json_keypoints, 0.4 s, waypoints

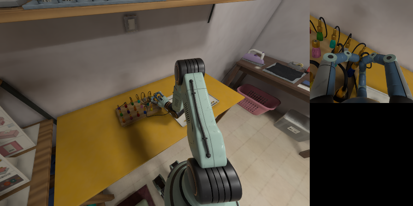R 549 -171 102, 98 13 -13, 12 -99 -7, 5, tips 0 -14 132, 7 6 131, -5 7 130. Base. Head -34 49. Camera 37 166 713, 55 -37 -75, -56 -83 0
{"arm": {"points": [431.0, -185.9, 117.8, 547.6, -158.4, 103.0, 550.5, -183.2, 101.2], "thumb": [0.0, -14.1, 132.3], "index": [6.5, 6.3, 130.7], "middle": [-5.3, 6.6, 130.1]}, "base": [0.0, 0.0, 0.000], "head": [-0.594, 0.852]}

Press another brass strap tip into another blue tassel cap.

{"arm": {"points": [431.0, -185.9, 113.5, 547.6, -160.7, 97.7, 550.0, -180.5, 95.9], "thumb": [0.0, 1.9, 122.3], "index": [-8.5, -4.7, 116.6], "middle": [7.8, -4.4, 117.1]}, "base": [0.0, 0.1, 0.000], "head": [-0.577, 0.850]}
